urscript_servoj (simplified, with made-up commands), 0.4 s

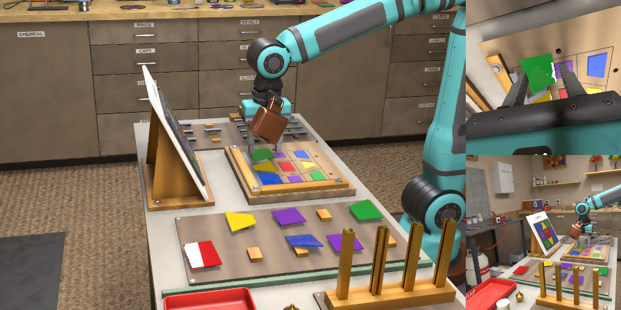R joints 13 -7 118 0 69 -87, 551 -116 19, 0 0 -100, -96 28 0, 56. Camera 1216 969 571, -43 -80 -41, -89 46 1
servoj([0.2317, -0.1218, 2.0568, 0.0010, 1.2041, -1.5241])
rq_move(125)

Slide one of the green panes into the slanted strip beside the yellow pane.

servoj([0.2099, -0.1375, 2.0827, 0.0008, 1.1935, -1.5024])
